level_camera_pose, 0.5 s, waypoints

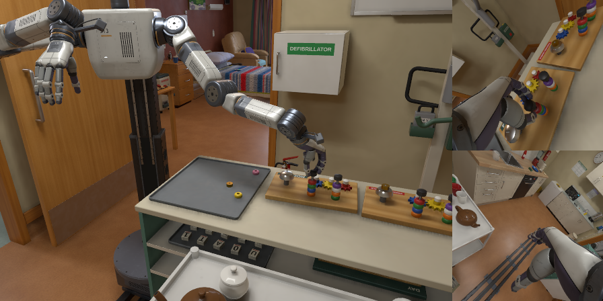R -429 192 868, 0 100 0, -4 0 -100, 96, tips 15 -12 123, 21 106 124, 4 106 125, -13 107 122, -28 104 102. L 295 520 1033, 0 100 0, -83 0 -55, 29, tips 15 -25 124, 24 -69 125, 6 -69 125, -10 -40 66, -21 -39 59. Base. Camera 640, -1 39 92, 100 2 0
R393548467500600500496500400096t500500500i500500500m500500500r500500500l500500500 L574630508500600500417500445029t500500500i500500500m500500500r500500500l500500500 B500500500

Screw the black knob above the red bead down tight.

L574630508500600500417500445019t500493500i499505500m500505499l501500500
